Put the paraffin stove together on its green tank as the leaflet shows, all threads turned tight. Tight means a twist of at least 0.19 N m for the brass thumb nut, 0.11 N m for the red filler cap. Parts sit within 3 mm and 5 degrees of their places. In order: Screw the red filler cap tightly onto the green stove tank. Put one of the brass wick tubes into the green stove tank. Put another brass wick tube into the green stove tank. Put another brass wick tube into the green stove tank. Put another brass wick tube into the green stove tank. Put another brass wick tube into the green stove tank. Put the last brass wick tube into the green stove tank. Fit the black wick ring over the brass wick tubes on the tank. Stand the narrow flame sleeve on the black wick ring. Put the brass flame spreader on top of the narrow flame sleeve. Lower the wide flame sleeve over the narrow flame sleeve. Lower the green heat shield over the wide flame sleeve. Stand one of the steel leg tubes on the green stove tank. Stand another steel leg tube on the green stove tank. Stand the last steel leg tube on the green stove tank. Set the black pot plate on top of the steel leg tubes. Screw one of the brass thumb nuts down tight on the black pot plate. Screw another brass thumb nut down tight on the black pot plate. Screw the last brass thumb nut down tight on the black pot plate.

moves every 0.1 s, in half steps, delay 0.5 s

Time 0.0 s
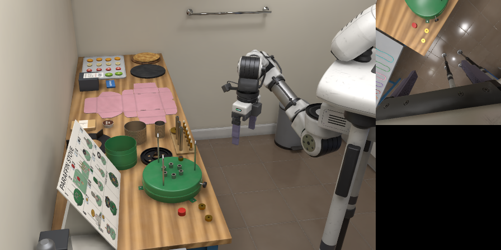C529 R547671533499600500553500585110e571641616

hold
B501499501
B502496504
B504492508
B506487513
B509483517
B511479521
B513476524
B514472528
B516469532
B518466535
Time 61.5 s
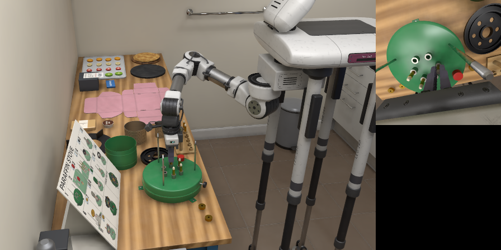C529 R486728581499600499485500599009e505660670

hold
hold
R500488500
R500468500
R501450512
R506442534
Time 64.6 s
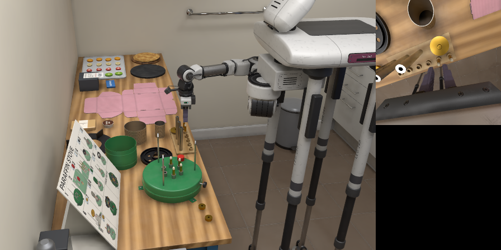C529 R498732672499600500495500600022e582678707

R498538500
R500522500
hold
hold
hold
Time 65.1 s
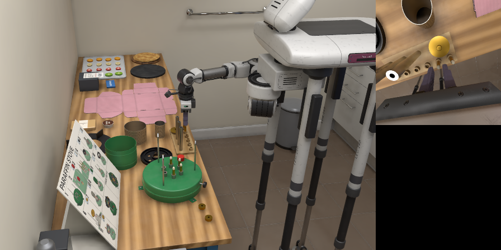C529 R498737672499600500495500600022e582680707

R500500500502500500478
hold
hold
hold
hold
hold
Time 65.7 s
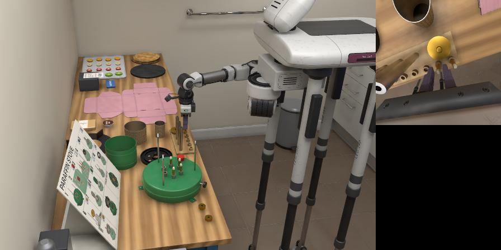C529 R498741672499600500496500600022e582682707

hold
hold
R500486500
R500464500
R499432494
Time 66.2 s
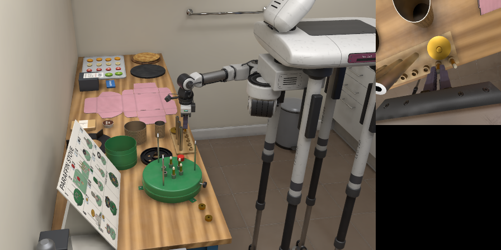C529 R498741672499600501495499600009e582682707

R496406486498502500500
R495392470498506500500
R490394451500510500500
R488410429500514500500
R483430407500518498500
R482452393500522498500
R481470385500522500500
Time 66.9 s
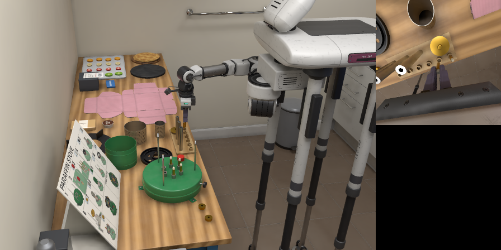C529 R497726670499600500496500600009e580673707

R481488381498524500500
R481498381498524500500e408456466
R478504380498524500500
R478506380498524502500
R478508380498524500500e388498450
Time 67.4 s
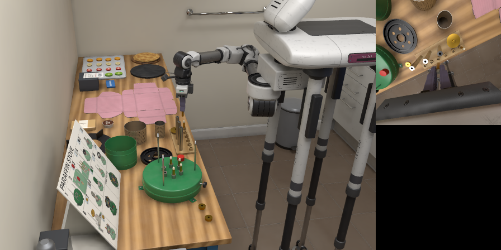C529 R494708649500600501511499599009e563659704

R479508382498524500500e387504442
R479510382498524500500e389502430
R479508382500524502500e393508424
R480512379500524500500e398514417
R481516381498524500500
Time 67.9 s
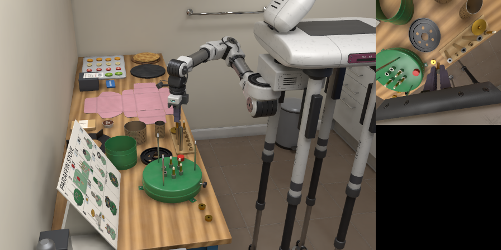C529 R489708619499600500531500595009e538650693

R479524384498524500500
R481532389500522502500
R484542409500518502500
R489546441498512502500
R493538471498506500500
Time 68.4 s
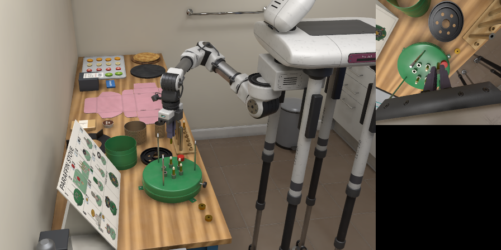C529 R484710589500600500550500586009e511652673

R497520490
hold
hold
hold
hold
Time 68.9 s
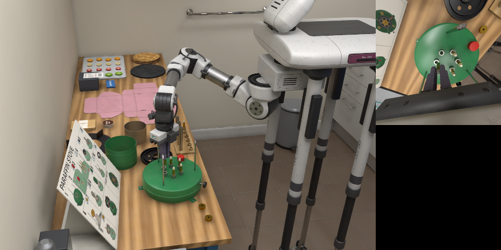C529 R481718568499600500562500578009e500652657

R502512500
R504522500
R502528500
R500526500
R500524500
R500520500
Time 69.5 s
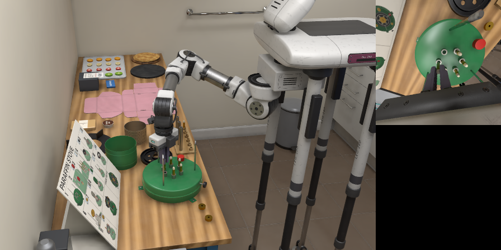C529 R480721566500600499563501578009e499654656

R500512500
hold
hold
R500502500500500500513
hold
